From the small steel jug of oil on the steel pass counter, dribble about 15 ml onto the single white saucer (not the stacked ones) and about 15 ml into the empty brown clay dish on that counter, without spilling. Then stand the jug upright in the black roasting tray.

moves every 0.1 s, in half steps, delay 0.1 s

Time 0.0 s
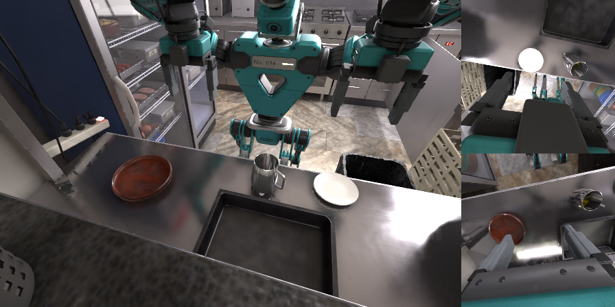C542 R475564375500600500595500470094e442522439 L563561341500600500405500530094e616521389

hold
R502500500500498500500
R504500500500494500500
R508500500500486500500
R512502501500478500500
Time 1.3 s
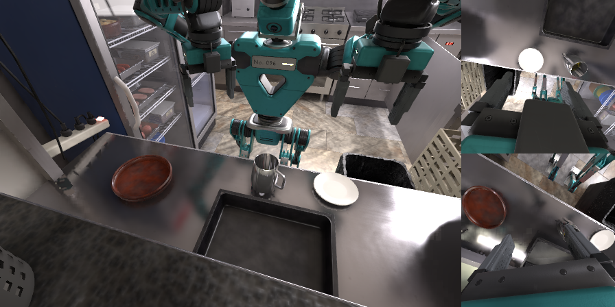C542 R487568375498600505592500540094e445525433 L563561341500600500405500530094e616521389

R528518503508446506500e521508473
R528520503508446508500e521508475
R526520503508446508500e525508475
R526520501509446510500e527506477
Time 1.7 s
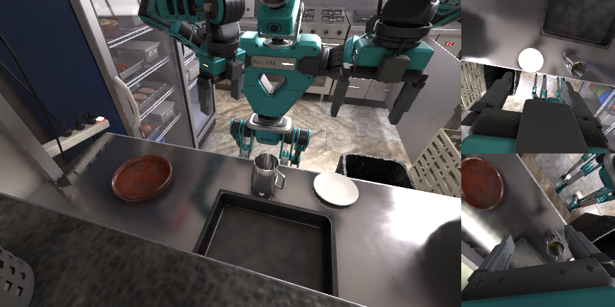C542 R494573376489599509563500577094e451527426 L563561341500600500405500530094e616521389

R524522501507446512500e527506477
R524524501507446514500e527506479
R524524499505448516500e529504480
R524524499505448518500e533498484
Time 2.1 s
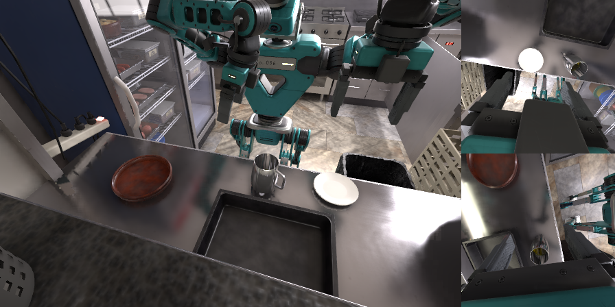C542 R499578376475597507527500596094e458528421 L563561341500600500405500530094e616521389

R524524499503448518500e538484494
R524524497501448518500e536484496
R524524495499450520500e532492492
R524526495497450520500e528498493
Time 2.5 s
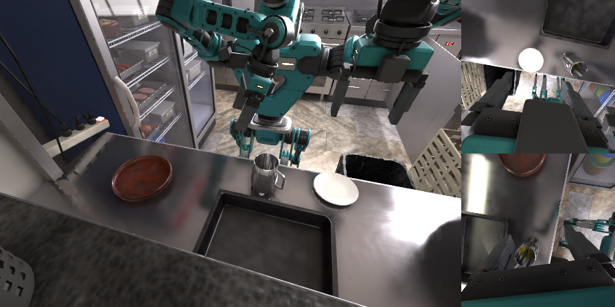C542 R504584375460592495486500599094e465526419 L563561341500600500405500530094e617521389

R524526495493450520500
R526526493491450520500
R526526493489450521500
R526526493487450521500
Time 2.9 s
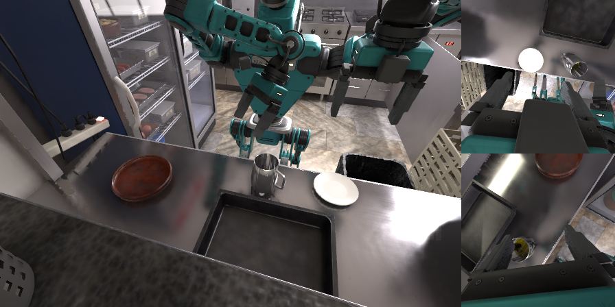C542 R510590374452583472449500586094e471526417 L563561341500600500405500530094e616521389

R528526493485452521500e524492499
R530526490483452519500e524492501
R530526490481452517500e514504493
R530526492479452515500e511510489
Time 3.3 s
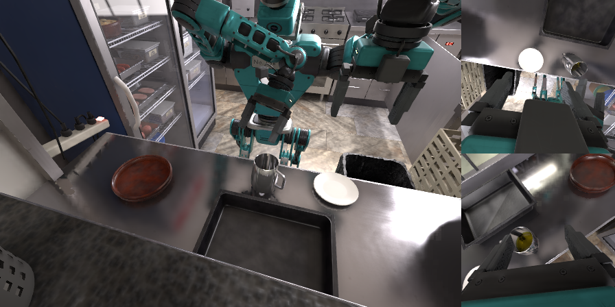C542 R516595372456570444421500561094e475525417 L563561341500600500405500530094e616521389

R530526492479456513500
R528524495479460511500
R524518495480466509500
R518514497484474505500
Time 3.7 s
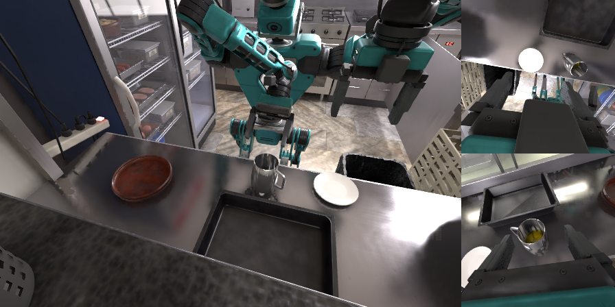C542 R523601370472556422406500534094e479526415 L563561341500600500405500530094e617521389

R514510497488482503500
R510508497492488502500
R504504500496492502500
hold
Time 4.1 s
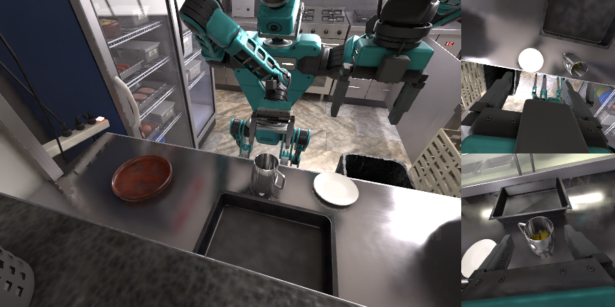C542 R525602370480550416403500523094e480527414 L563561341500600500405500530094e617521389

hold
hold
R500506494
R497514490
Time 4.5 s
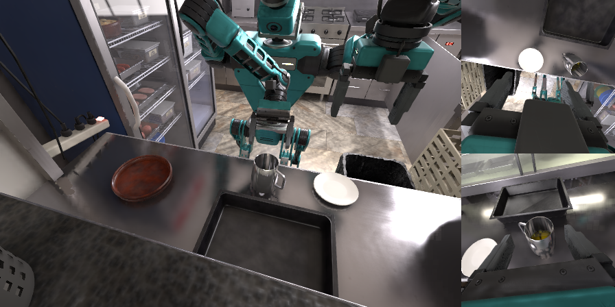C542 R525602370480550416403500523094e480527415 L563561341500600500405500530094e617521389

R495528484
R495538476
R494544470
R492548468
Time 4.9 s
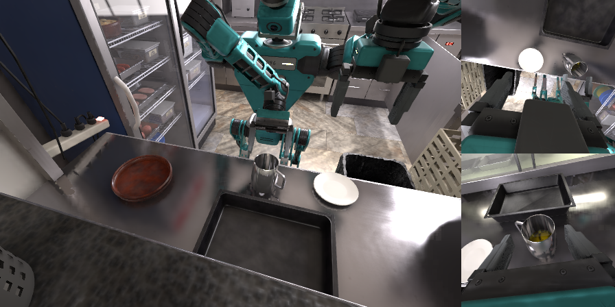C542 R523611365480550416403500523094e481532411 L563561341500600500405500530094e617521389

R492546470
R493538474
R495528480
R497520484e493524490
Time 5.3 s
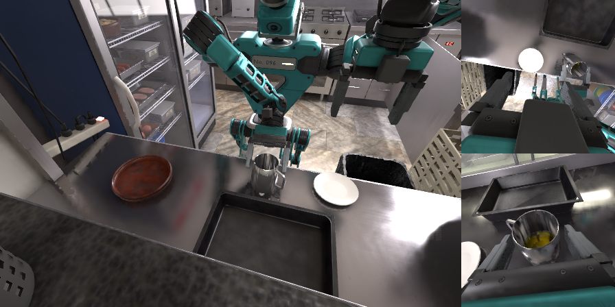C542 R522619359480550416403500523094e482539407 L563561341500600500405500530094e617521389

R497512490e485524491
R498506494e484520493
R500502498e492510496
hold
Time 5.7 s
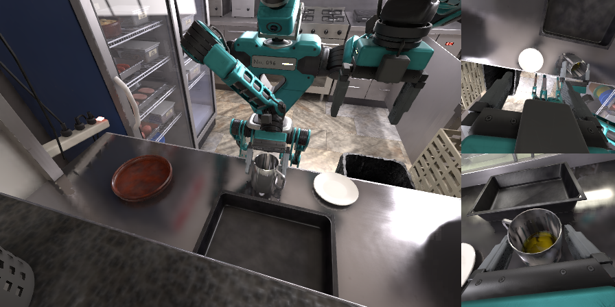C542 R522621357480550416403500523094e479543406 L563561341500600500405500530094e617521389

hold
R500500500500500500462
hold
hold
hold
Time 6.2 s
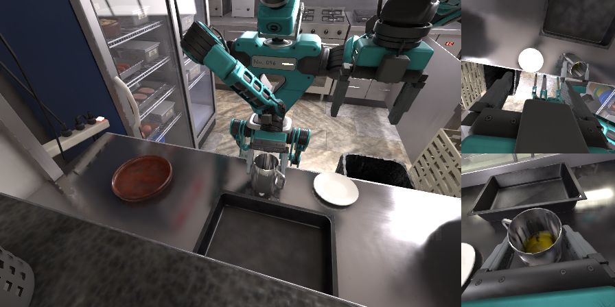C542 R522621357480550416403500523079e479543406 L563561341500600500405500530094e617521389

hold
hold
hold
hold
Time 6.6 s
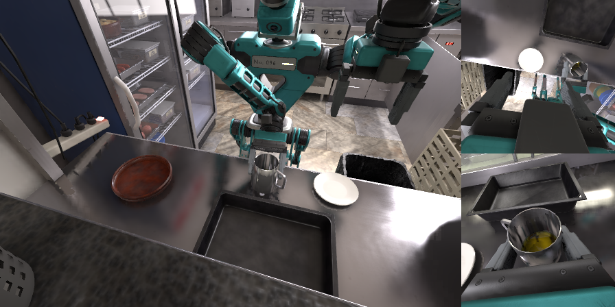C542 R522621357479550416403499523077e480543406 L563561341500600500405500530094e617521389

R500490500
R500478500
R500460500
R500450502
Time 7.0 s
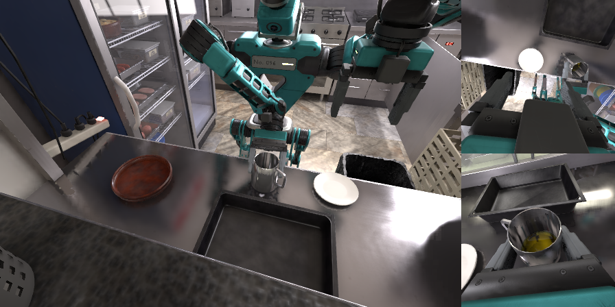C542 R522618357480550416403500523077e478540407 L563561341500600500405500530094e617521389

R500456500
R500472500
R500486500
hold
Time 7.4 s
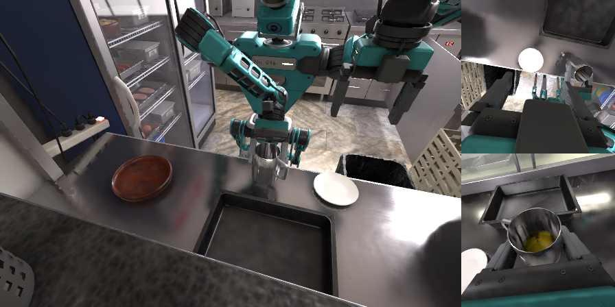C542 R522610357480550416403500523077e476536410 L563561341500600500405500530094e617521389

hold
hold
R510496499500498500500
R524492497500496500500
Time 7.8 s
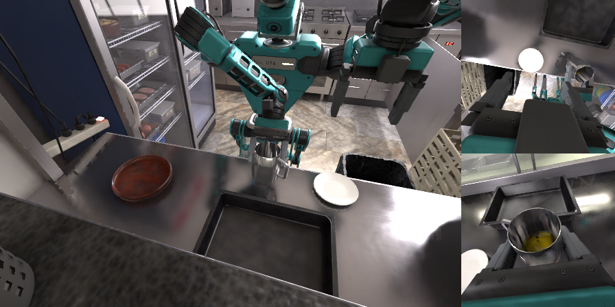C542 R522610357480550416403500523077e476536410 L563561341500600500405500530094e617521389

R540488496500492498500
R556486495500488496500
R568484494502486492500
R574486494505484486500
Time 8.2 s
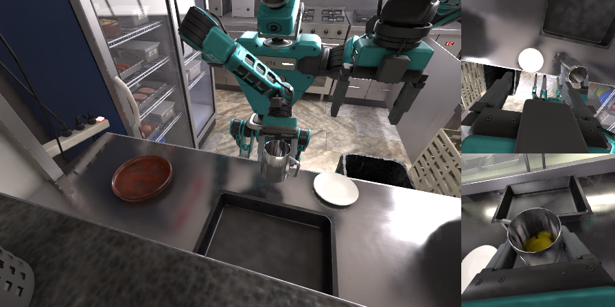C542 R530608356485551415402501518077e479536409 L563561341500600500405500530094e617521389

R570492496507486480500e508506496
R564496501511488473500e500512494
R558500503512490469500e488520493
R554502503514490467500e481524491
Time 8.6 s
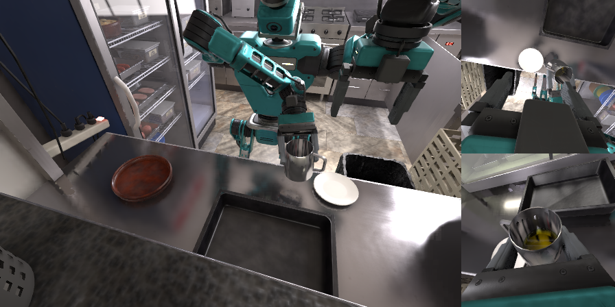C542 R547606356505558419402518507075e480539407 L563561341500600500405500530094e617521389

R552500501516490467500
R550498503516492467500
R550500505516492467500
R552500505516490467500
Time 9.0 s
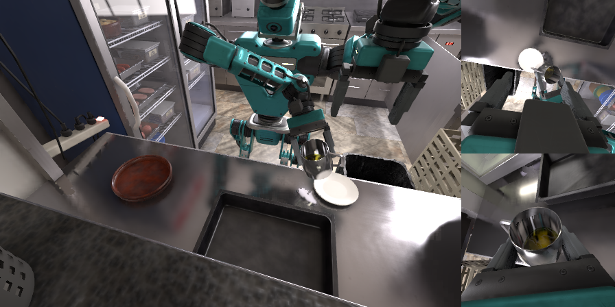C542 R558606356523563426408539505075e477543406 L563561341500600500405500530094e616521389

R552504505518490467500
R552508505518490469500
R552512505518490469500
R554518505518490469500
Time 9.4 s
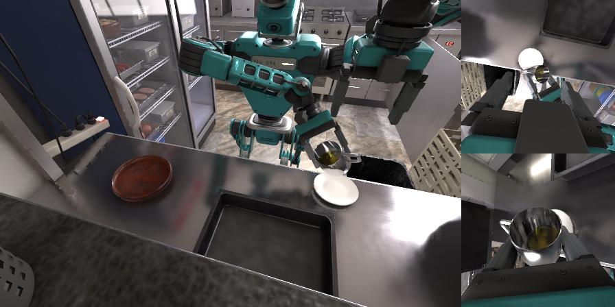C542 R571608357546564439422562506075e475555402 L563561341500600500405500530094e617521389

R554522503518490471500
R552522503519490473500
R544518504517492475500
R534514504515492481500
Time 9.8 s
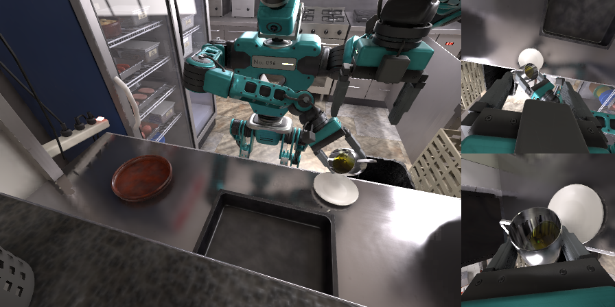C542 R581612358562561451434575510075e477563401 L563561341500600500405500530094e617521389

R522510503509494487500
R514506501506498492500
R506502502
hold
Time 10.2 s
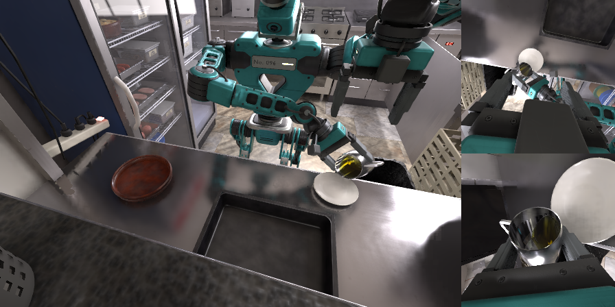C542 R587615359571557459442581514075e479568400 L563561341500600500405500530094e617521389

hold
hold
hold
hold
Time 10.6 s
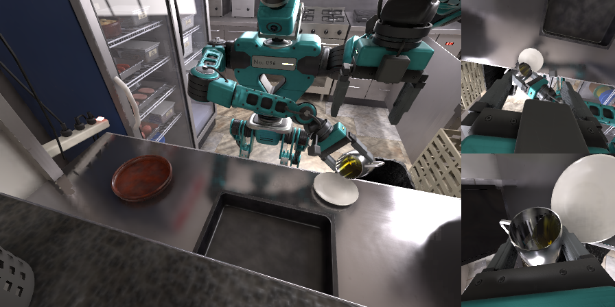C542 R587615359571557459443581514075e479568400 L563561341500600500405500530094e617521389

hold
hold
hold
hold
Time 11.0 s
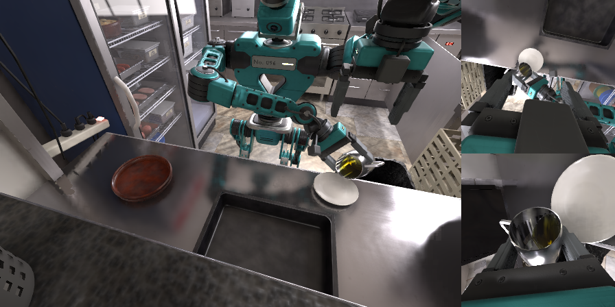C542 R587615359571557459443581514075e479568400 L563561341500600500405500530094e617521389

R500500500502500498500
R500500500504500496500
R498500500506500492500
R498498500507500490500
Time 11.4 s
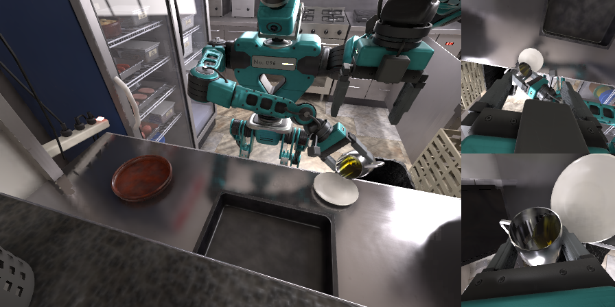C542 R587615359572557460444581515075e479569400 L563561341500600500405500530094e617521389

R500498500507498490500
R500500500508500492500
R498500500506500494500
R500498500502500496500
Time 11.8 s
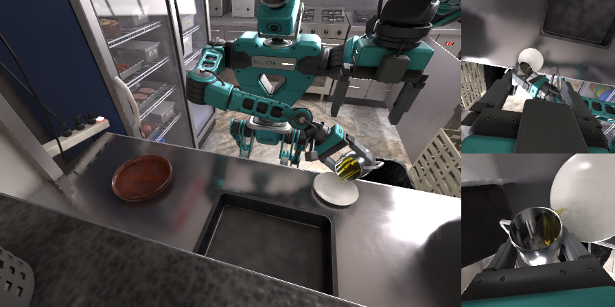C542 R587616359576554463450584521075e476571400 L563561341500600500405500530094e617521389

hold
hold
hold
hold
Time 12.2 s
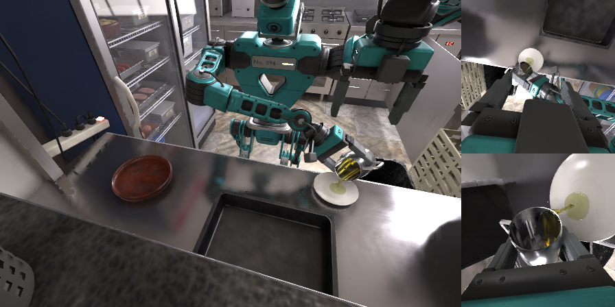C542 R587615358576553464451585521075e476571400 L563561341500600500405500530094e617521389

hold
hold
hold
hold
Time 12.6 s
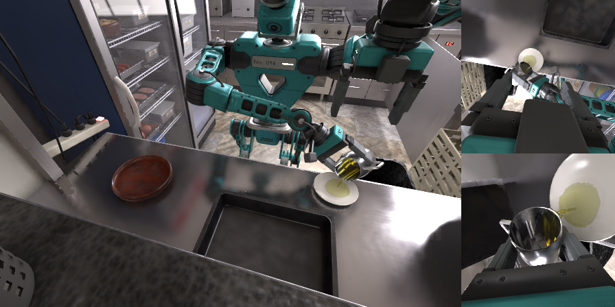C542 R587615358576553464451585521075e476571400 L563561341500600500405500530094e617521389

hold
hold
hold
hold
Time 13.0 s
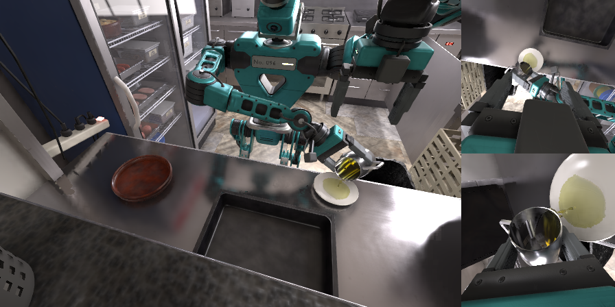C542 R587615358576553464451585521075e476571400 L563561341500600500405500530094e617521389

hold
hold
hold
hold
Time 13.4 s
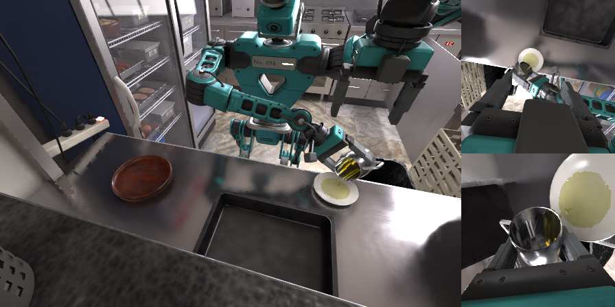C542 R587615358576553464451585521075e476571400 L563561341500600500405500530094e617521389

R500500500498500500500
R500500500496500504500
R500498502494500508500
R500496502491500513500
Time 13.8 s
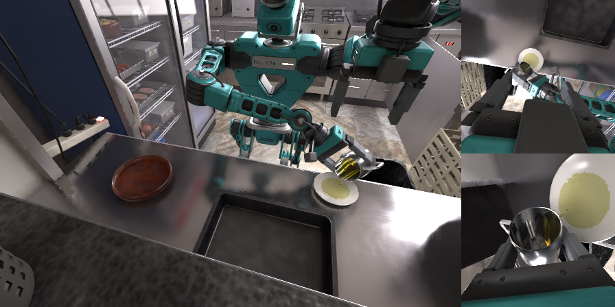C542 R587616358576554463450584520075e477571400 L563561341500600500405500530094e617521389

R500498502491500511500
R502498502492500508500
hold
R500498500
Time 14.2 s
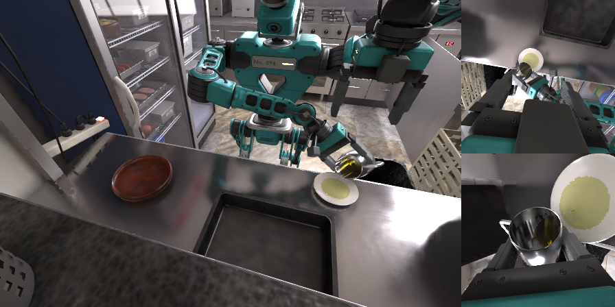C542 R587615359571557459443581514075e479569400 L563561341500600500405500530094e617521389

hold
hold
hold
hold
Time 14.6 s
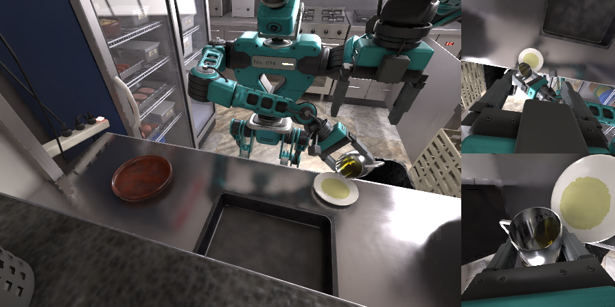C542 R587615359571558459442581514075e479568400 L563561341500600500405500530094e617521389

hold
hold
hold
hold
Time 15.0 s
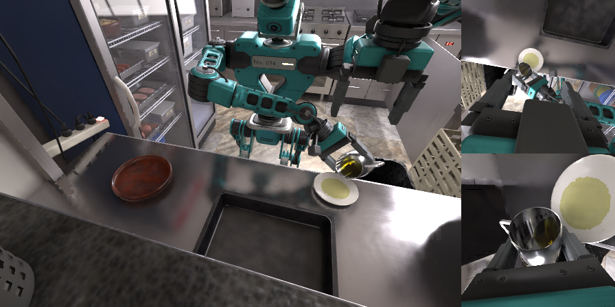C542 R587615359571558459442581514075e479568400 L563561341500600500405500530094e617521389

R494496500498500502500
R490492499494502504500
R482486497492506508500
R474480497489508515500
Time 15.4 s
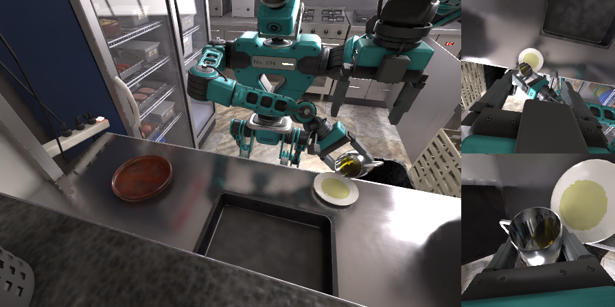C542 R586614358568558456440579513075e478567400 L563561341500600500405500530094e617521389

R464474496485512521500
R456470494485514523500
R450466495483514525500e495444510
R444466495483516525500e495438514
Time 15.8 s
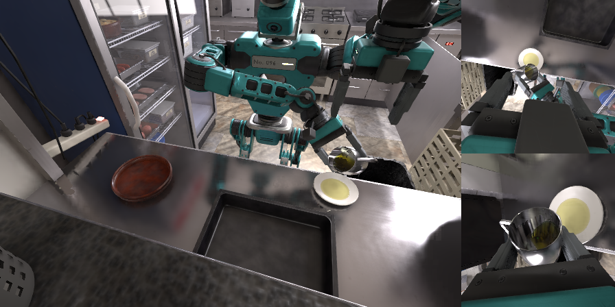C542 R577608357554563444429570511075e476556402 L563561341500600500405500530094e617521389

R438470495487520523500e491450515
R430476494489522517500e483464513
R420482494491526511500
R412490497492530506500
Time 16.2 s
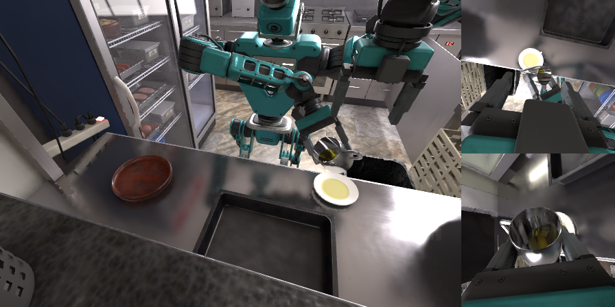C542 R565603356536564432421560514075e474549404 L563561341500600500405500530094e616521389

R406496497494534504500
R402498495494536500500
R398498495494536498500
R396500497496538498500e459492518
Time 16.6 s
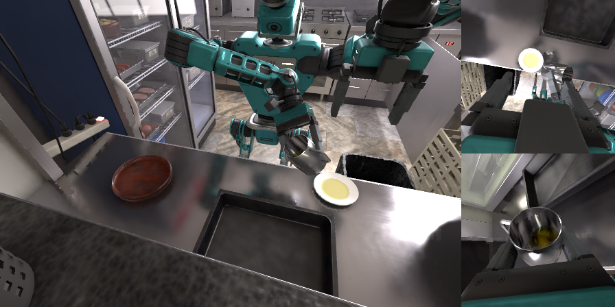C542 R541601355514560421426559533075e462546408 L563561341500600500405500530094e617521389

R396500497496538500500e461492520
R396500497494536500500e461496520
R394498498494536500500
R392498500494536500500
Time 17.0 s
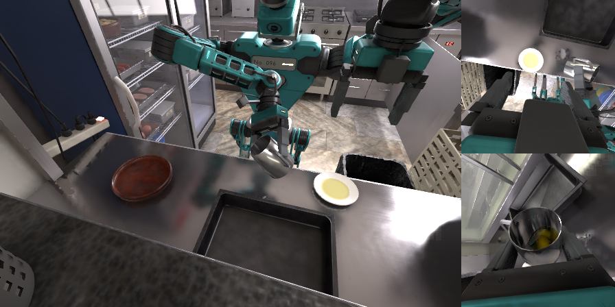C542 R517601355491557418438561549075e453545413 L563561341500600500405500530094e616521389

R394500500494536502500
R394500500494536502500
R392498502494536502500e467502524
R392498502494536502500e467500526
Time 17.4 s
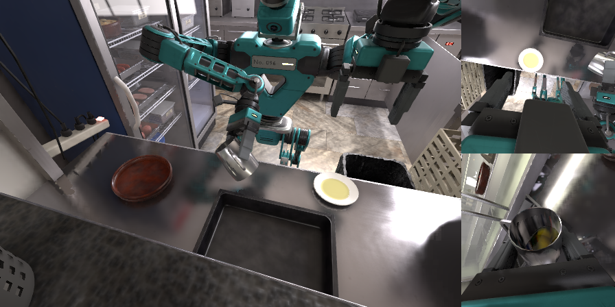C542 R493601354468553421453563562075e444546418 L563561341500600500405500530094e617521389

R392498502494536502500e467502526
R394498502494536500500
R400502503492534498500
R406508503488532497500
